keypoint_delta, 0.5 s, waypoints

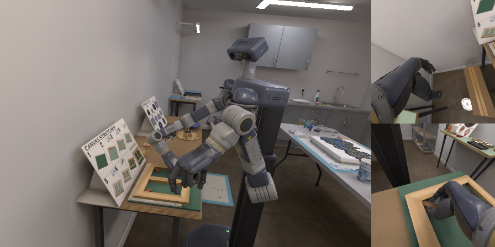R 24 593 966, 34 90 28, 64 0 -77, 8, tips 15 31 124, 16 63 126, 7 45 65, -10 42 58, -21 41 52. L 40 345 484, -1 100 0, 95 1 32, 58, tips 15 -10 125, 23 -83 125, 7 -83 125, -10 -40 66, -22 -39 59. Base. Camera 626, 3 31 95, 100 -9 0

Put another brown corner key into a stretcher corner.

R487487475459500521476503527t500499500i500500500m499501506r500499506l500499505 L500499500505501502496501499t500500500i500500500m500500500r500500499l500500500 B500500500
